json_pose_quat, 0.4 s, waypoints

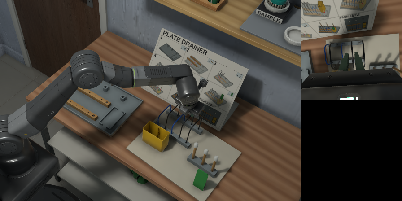R 593 -493 171, 33 2 -94, -7 -100 -5, 16. Base. Camera -339 -870 1429, 54 33 -77, 56 -83 4
{"arm": {"position": [0.593, -0.493, 0.171], "rotation": [0.018, -0.985, 0.037, -0.168], "gripper": 0.016}, "base": [0.000, 0.000, 0.000]}

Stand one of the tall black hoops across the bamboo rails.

{"arm": {"position": [0.592, -0.492, 0.139], "rotation": [0.022, -0.985, 0.042, -0.167]}}
